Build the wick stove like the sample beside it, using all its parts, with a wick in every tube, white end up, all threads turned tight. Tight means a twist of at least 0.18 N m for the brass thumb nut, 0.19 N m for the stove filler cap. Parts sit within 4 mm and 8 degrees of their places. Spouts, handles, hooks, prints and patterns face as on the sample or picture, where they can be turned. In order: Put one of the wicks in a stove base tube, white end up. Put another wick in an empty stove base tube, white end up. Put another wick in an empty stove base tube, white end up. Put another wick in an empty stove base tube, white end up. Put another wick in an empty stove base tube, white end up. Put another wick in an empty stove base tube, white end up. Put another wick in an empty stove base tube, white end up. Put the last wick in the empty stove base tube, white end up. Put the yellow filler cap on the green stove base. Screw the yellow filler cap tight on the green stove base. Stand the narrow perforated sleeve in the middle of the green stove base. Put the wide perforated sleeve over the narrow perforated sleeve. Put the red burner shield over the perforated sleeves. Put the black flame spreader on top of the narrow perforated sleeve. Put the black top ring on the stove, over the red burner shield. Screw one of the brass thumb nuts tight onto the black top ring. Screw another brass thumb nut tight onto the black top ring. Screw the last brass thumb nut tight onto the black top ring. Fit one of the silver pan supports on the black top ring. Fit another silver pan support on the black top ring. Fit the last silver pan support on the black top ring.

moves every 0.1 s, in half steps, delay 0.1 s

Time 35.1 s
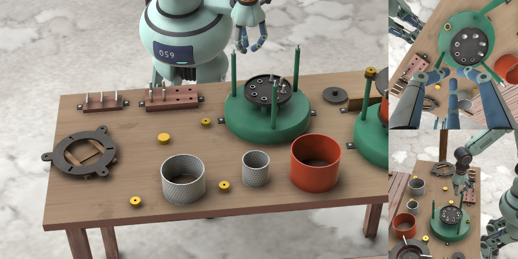C541 R520761634501600500528500404016t500484646i514508646m486508647e481655698

R403526482500506503500
R400528493500506503500
R402528504500506500500
R402528517500506500500
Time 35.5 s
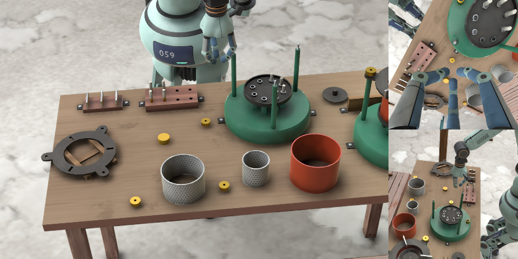C541 R498767631500600500523500403016t500483646i514508646m486508647e474655698

R405528526499506502500
R408530536499506502500
R410534543500508503500
R417542540500508503500
